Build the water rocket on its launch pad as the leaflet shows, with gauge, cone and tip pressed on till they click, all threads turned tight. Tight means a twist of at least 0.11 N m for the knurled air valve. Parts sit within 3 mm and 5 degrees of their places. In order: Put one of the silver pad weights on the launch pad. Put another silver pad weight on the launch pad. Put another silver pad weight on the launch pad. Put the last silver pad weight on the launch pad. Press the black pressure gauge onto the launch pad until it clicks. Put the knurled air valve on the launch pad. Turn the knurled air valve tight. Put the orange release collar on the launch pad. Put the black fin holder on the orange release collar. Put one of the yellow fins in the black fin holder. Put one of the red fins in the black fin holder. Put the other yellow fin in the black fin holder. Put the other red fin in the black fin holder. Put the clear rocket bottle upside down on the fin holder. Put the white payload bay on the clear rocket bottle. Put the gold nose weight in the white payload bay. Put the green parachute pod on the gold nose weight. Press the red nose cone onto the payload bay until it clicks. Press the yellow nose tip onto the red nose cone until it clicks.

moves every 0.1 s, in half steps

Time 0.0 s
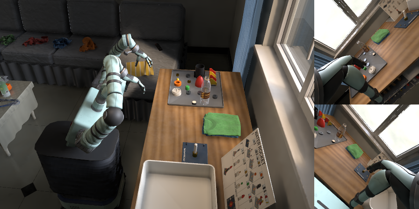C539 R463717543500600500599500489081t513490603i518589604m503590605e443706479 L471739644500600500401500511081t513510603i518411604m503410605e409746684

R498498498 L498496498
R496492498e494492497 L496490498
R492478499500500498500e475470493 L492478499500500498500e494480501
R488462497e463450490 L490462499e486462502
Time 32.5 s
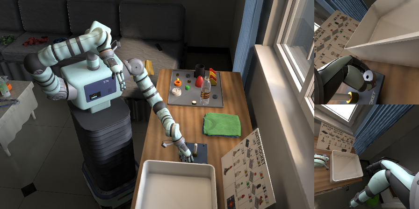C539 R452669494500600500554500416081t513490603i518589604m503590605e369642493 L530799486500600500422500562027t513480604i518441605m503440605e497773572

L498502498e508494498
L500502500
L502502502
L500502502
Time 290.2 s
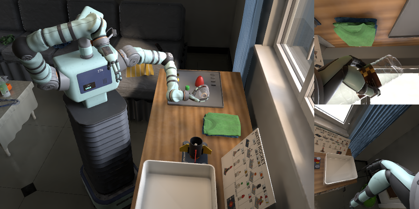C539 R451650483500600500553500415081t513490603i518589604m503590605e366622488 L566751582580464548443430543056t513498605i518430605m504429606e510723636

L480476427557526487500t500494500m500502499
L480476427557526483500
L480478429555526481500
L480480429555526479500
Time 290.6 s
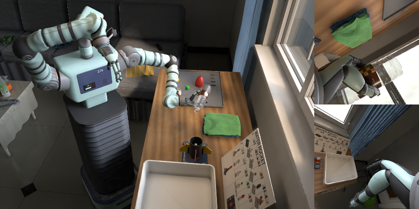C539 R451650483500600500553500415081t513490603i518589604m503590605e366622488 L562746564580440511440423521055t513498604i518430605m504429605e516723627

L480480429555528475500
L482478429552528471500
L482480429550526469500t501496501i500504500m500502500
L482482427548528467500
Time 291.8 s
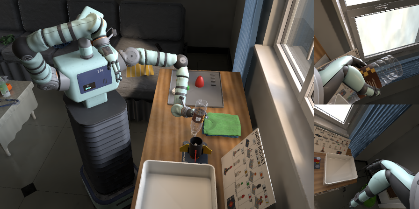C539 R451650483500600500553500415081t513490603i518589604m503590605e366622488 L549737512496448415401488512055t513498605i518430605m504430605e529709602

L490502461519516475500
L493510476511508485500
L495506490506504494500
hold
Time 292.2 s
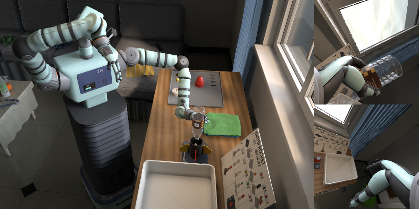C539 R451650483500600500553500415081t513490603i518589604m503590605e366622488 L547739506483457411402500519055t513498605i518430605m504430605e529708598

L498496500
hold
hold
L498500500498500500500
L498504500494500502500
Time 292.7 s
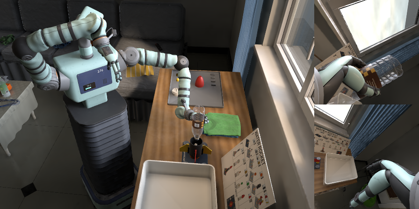C539 R451650483500600500553500415081t513490603i518589604m503590605e366622488 L547739506483457411402500519055t513498605i518430605m504430605e529708598

L498508500490500505500
L498512500490500505500
L498518500492500502500
L498522500e495520484
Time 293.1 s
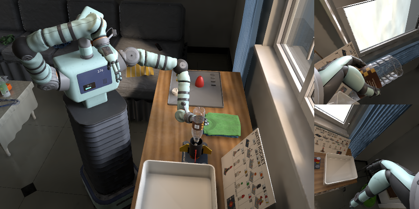C539 R451650483500600500553500415081t513490603i518589604m503590605e366622488 L548742506484451414402498519055t513498605i518430605m504430605e528714596

L496520502
L496514500
L498510500500498500500
L498510500
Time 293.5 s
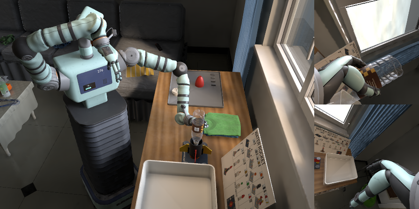C539 R451650483500600500553500415081t513490603i518589604m503590605e366622488 L548747506484450415402498519055t513498605i518430605m504430605e527717594

L496510500
L496508502
L498508502
L498510500
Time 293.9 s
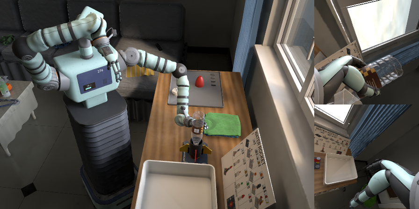C539 R451650483500600500553500415081t513490603i518589604m503590605e366622488 L548750506485450415402498519055t513498605i518430605m504430605e527719594

L496508500
L496502500
L498498500
hold
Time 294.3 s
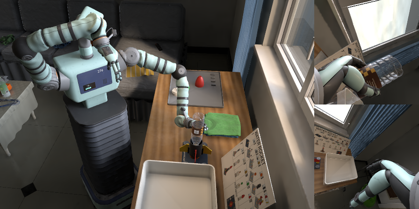C539 R451650483500600500553500415081t513490603i518589604m503590605e366622488 L548751506485450415402498519055t513498605i518430605m504430605e526720593

hold
L498504500
L496514500
L496524502
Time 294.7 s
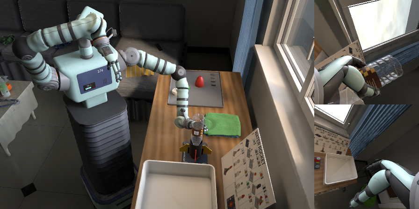C539 R451650483500600500553500415081t513490603i518589604m503590605e366622488 L548754506485450415402498519055t513498605i518430605m504430605e526722592

L498528502
L498530500
L496528500
L496526500
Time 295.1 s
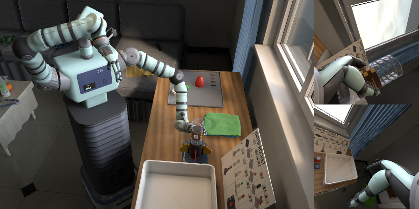C539 R451650483500600500553500415081t513490603i518589604m503590605e366622488 L548761506485450415402498519055t513498605i518430605m504430605e523728590

L496522500
L498514500
L498508500
hold
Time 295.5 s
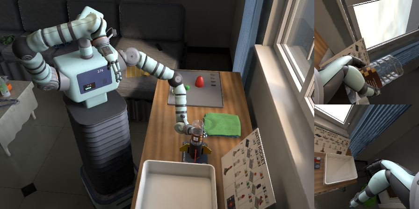C539 R451650483500600500553500415081t513490603i518589604m503590605e366622488 L548765505485450415402498519055t514498605i518430606m504430605e521731588

L496500502
hold
hold
L498496500
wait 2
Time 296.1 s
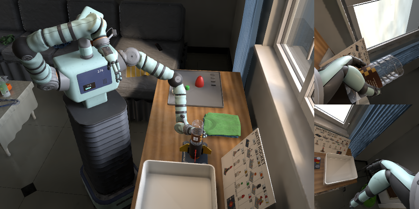C539 R451650483500600500553500415081t513490603i518589604m503590605e366622488 L548765505485450415402498519055t514498605i518430606m504430605e521731588

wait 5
Lt498495500
Lt499498500i500502500m500501500
L498498502t500501500i500499500m500499500
hold
Lt500501500i500498500m500498500
Lt500502500i500498500m500497500
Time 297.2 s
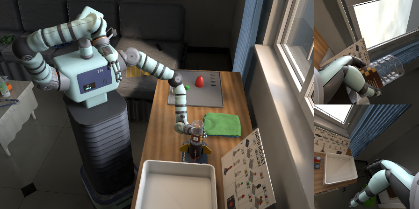C539 R451650483500600500553500415081t513490603i518589604m503590605e366622488 L548765506485450415402498519059t514500605i518428606m504428605e521731589

Lt500503500i500496500m500496500
Lt500508500i500488500m500488500
Lt499510499i500487500m500485500
hold
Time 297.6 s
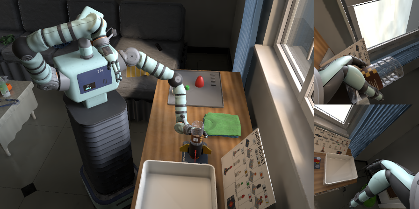C539 R451650483500600500553500415081t513490603i518589604m503590605e366622488 L548765506485450415402498519078t514507604i518417606m504417605e521731589

Lt499503499i500495499
hold
hold
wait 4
L501496516
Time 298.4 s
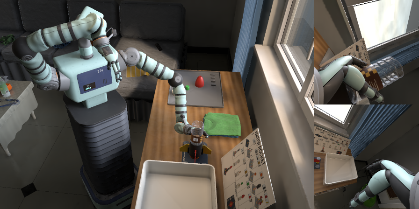C539 R451650483500600500553500415081t513490603i518589604m503590605e366622488 L548765506485450415402498519081t513510603i518412605m504412605e521731589

L504496542
L524490561
L552478571500496504500
L568468574503486514500
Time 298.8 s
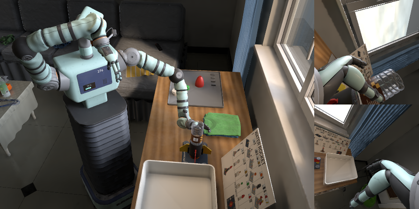C539 R451650483500600500553500415081t513490603i518589604m503590605e366622488 L554763518487451414402497517081t513510603i518412605m504412605e523727597

L574462574505472524500
L567462576506460532500e515438555
L549466577504452536500e511440549
L531474578500446538500
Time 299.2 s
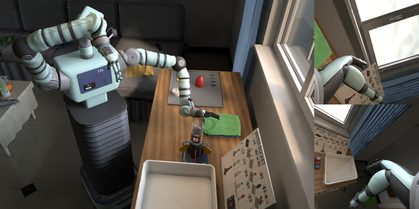C539 R451650483500600500553500415081t513490603i518589604m503590605e366622488 L570756535522455413404474489081t513510603i518412605m504411605e526714609

L520480575498444536500
L514482569496444532500
L508486568494442530500
L504488564492440531500
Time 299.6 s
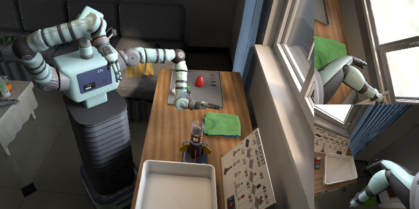C539 R451650483500600500553500415081t513490603i518589604m503590605e366622488 L576753551566465434427450453081t513510603i518412605m504411605e526707617

L502488562494438528500
L500490560494438526500
L497492558491438525500e500510494
L497494558491436523500e501512490
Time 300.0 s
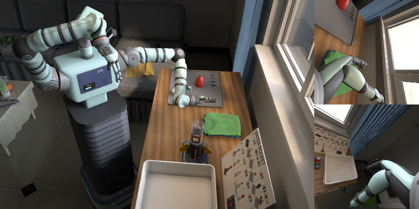C539 R451650483500600500553500415081t513490603i518589604m503590605e366622488 L577752566594480473467436431081t513510603i518412605m504411605e525706619

L497494558491436523500
L497494558491436523500
L495496556491436523500
L493498556491436525500
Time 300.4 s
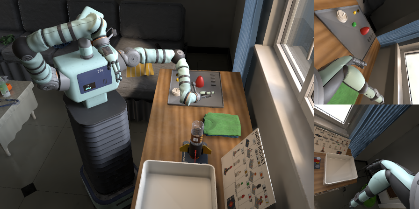C539 R451650483500600500553500415081t513490603i518589604m503590605e366622488 L577752581598497520512429431081t513510603i518412605m504411605e525708617

L495498558491438525500e509482483
L493498558489438525500e513468479
L494498560487436525500e511464483
L492498563485438525500e507468490
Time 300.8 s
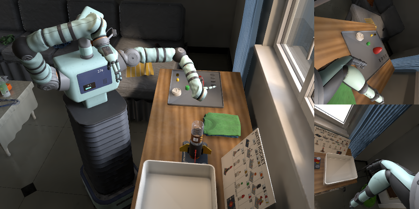C539 R451650483500600500553500415081t513490603i518589604m503590605e366622488 L576754595577518562554431452081t513510603i518412605m504411605e527702614

L490500563484440527500
L490502563480442527500
L488504565475444525500
L486504569473446526500
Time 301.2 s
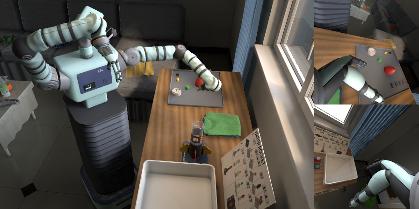C539 R451650483500600500553500415081t513490603i518589604m503590605e366622488 L573756610537541583581441493081t513510603i518412605m504411605e527698615

L482506571469448524500
L478508571465450520500
L476510574461452518500
L472514572459456514500
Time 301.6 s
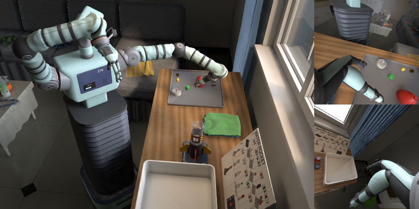C539 R451650483500600500553500415081t513490603i518589604m503590605e366622488 L567759626496566575583460539081t513510603i518412605m504411605e526698620

L468516570458460508500e482516537
L466518566456464501500e475530554
L456526571452466495500e454538575
L443534580449466487500e437540594
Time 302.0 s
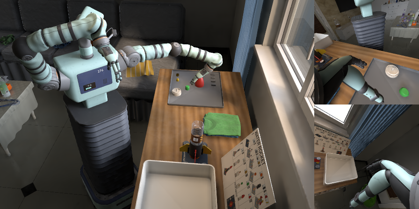C539 R451650483500600500553500415081t513490603i518589604m503590605e366623488 L560766640477587544568482571081t513510603i518412605m504411605e519703633

L433542580453468479500e412540607
L422550575456472473500e392550607
L415558561464478470500e379552593
L413560545474484471500e378548571
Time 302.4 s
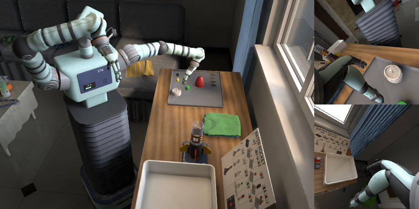C539 R451650483500600500553500415081t513490603i518589604m503590605e366623488 L544778655489599508549499587081t513510603i518412605m504411605e496713656

L419560525485490479500
L432554510493496486500
L454544501498498494500
L476530497
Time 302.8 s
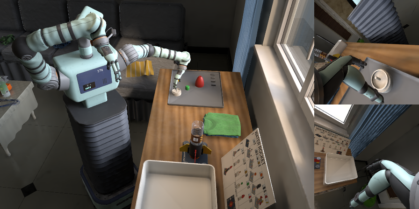C539 R450650483500600500553500415081t513490603i518589604m503590605e366623488 L530790658500600501545499590081t513510603i518412605m504411605e477721663

L490514497
hold
hold
hold
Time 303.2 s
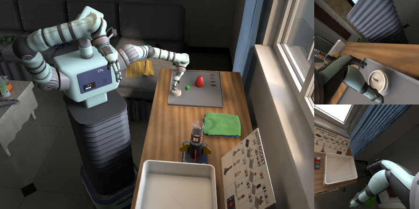C539 R451650483500600500553500415081t513490603i518589604m503590605e366622488 L529793658500600500545500590081t513510603i518412605m504411605e477722662

L498510500
L500526502
L500534500
L500538500500500500500
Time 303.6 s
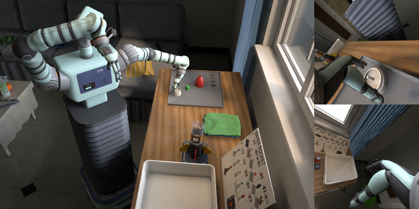C539 R451650483500600500553500415081t513490603i518589604m503590605e366623488 L529798658500600500545500590081t513510603i518412605m504411605e479726660

L500534500
L498528500
L496518498
L498510498
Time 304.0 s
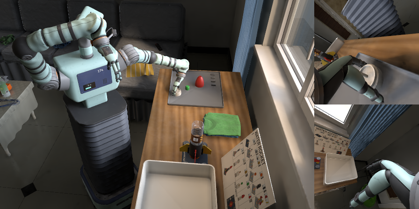C539 R451650483500600500553500415081t513490603i518589604m503590605e366623488 L529805658500600500544500590081t513510603i518412605m504411605e481730656

L498504500
hold
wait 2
Lt500490501i499505500m500506500
Lt500486501i499511500m500511500
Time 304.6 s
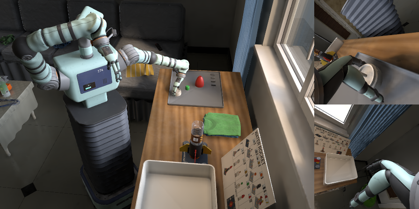C539 R451650483500600500553500415081t513490603i518589604m503590605e366622488 L529806658500600500544500590081t513508604i518414605m504413605e481731656

Lt500492501i500512500m500512500
Lt500495500i500505500m500505500
Lt500498500m499500500
Lt500490501i500504501m500501500
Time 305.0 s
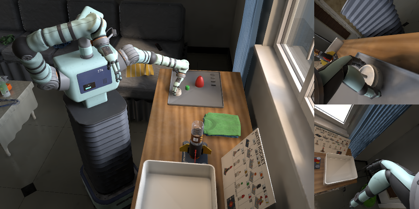C539 R451650483500600500553500415081t513490603i518589604m503590605e366622488 L529806658500600500544500590066t513500604i518422605m503421605e481731656

Lt500485501i500509501m500504500
Lt501481500i500512500m500506500
hold
Li499512500
hold
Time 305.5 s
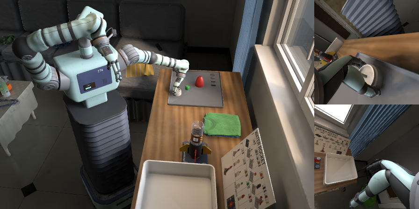C539 R451650483500600500553500415081t513490603i518589604m503590605e366623488 L529806658500600500544500590064t513498605i518423605m503421605e481731656

hold
L504472498
L514446495
L531424484500498500500
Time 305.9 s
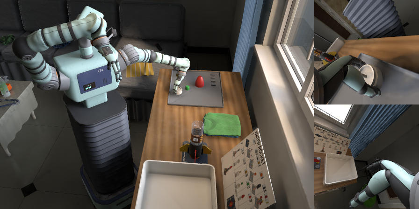C539 R451650483500600500553500415081t513490603i518589604m503590605e366622488 L530802658500600500544500590064t513498605i518423605m503421605e481728658

L544410469498494500500
L547408449498492500500
L544416431500492500500
L539424420500490500500
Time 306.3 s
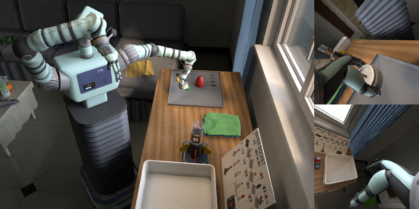C539 R451650483500600500553500415081t513490603i518589604m503590605e366622488 L541782647500600501540499592064t513498605i517423605m503421605e484718661

L535430412498490500500
L531436406498488500500
L528440402498486500500t499483500m501506500
L526444398498488500500
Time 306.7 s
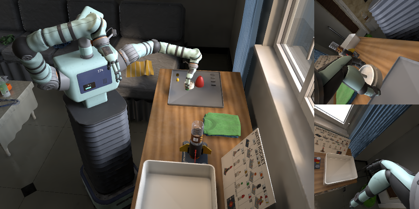C539 R451650483500600500553500415081t513490603i518589604m503590605e366622488 L548768627500600501532499595064t513498605i517423605m503421605e489711661

L524448396498488498500
L522452395498486498500
L520454391498486500500
L518456391498486500500
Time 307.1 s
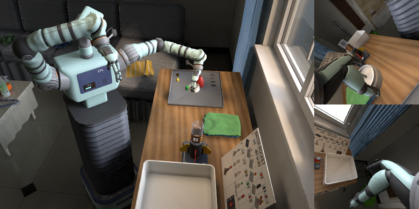C539 R451650483500600500553500415081t513490603i518589604m503590605e366622488 L553758603499600501522499597064t512498605i518423605m504421605e497708657

L516458391498486498500
L513460389498486498500t502483500
L511462389498486498500
L509464389498486498500
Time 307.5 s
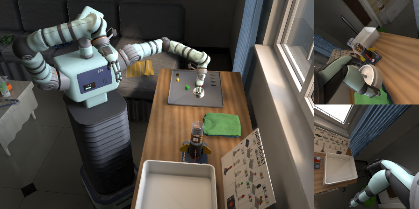C539 R451650483500600500553500415081t513490603i518589604m503590605e366622488 L557750579499600501512499599064t513498605i518423605m504421605e508703648

L507464387498486498500e549464447
Re502500500 L505466387498486498500e549456441
L503468386498486498500
L499470386496486498500
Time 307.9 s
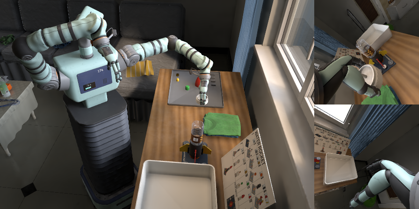C539 R451650483500600500553500415081t513490603i518589604m503590605e366622488 L558745557499600502503498600064t513498605i518423605m504422605e519693635

L499468388496486498500
L495470386498486498500
L489474384498486498500
L483476383498486498500
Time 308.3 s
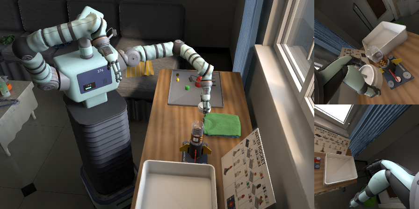C539 R451650483500600500553500415081t513490603i518589604m503590605e366622488 L557739529499600501491499600064t513498605i518423605m504422605e527695618

L475480387498486498500
L462484402498488498500
L453490423498492498500
L459500452498494498500
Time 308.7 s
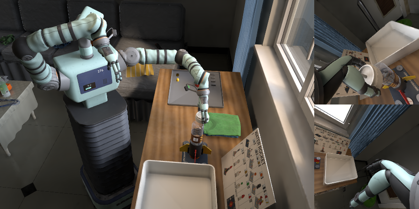C539 R451650483500600500553500415081t513490603i518589604m503590605e366622488 L550737507499600501483499599064t513498605i518423605m504422605e530700601

L471508480
L484504495498500498500
hold
hold
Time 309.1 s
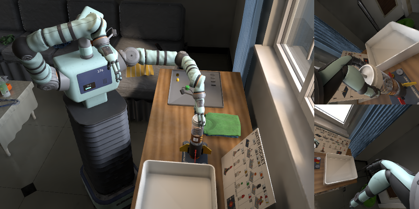C539 R451650483500600500553500415081t513490603i518589604m503590605e366622488 L546738505500600500482500598064t513498605i518423605m504422605e530702599

hold
L496498500
L494500500500500496500
L490502501500500494500
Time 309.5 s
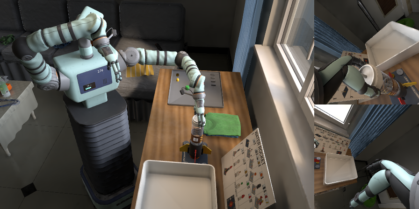C539 R451650483500600500553500415081t513490603i518589604m503590605e366622488 L546738504501600500482500598064t513498605i518423605m504422605e530702599

L492504500
L496506500500500498500
L498504500
L500502500
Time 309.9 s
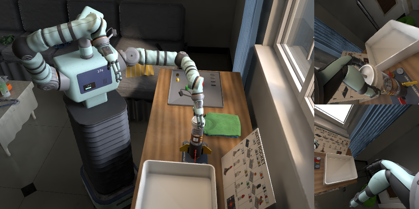C539 R451650483500600500553500415081t513490603i518589604m503590605e366622488 L546740504503600500482500598064t513498605i518423605m504422605e530703600

L500502498
L498500498
L496502500
L496504502
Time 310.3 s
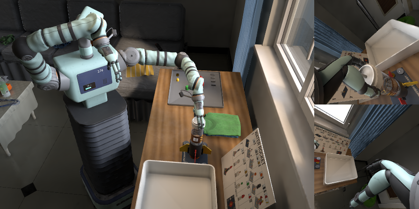C539 R451650483500600500553500415081t513490603i518589604m503590605e366622488 L546742504503600500482500598064t513498605i518423605m504422605e530703599

L498506502
L498506502
L496506500
L496506500
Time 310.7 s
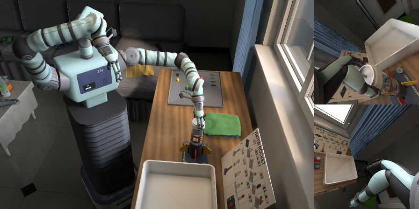C539 R451650483500600500553500415081t513490603i518589604m503590605e366622488 L546744504503600500482500598064t513498605i518423605m504422605e530705599

L496506500
L496506500
hold
Lt500483500
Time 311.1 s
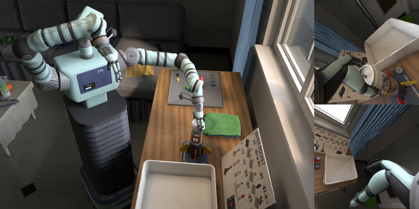C539 R451650483500600500553500415081t513490603i518589604m503590605e366622488 L546745504503600500482500598064t513498605i518423605m504422605e530705599

hold
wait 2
Lt500487500i499509501m501504500
L498494502t500496500i500503500m500501500
Lt500501500i500499500m500499500
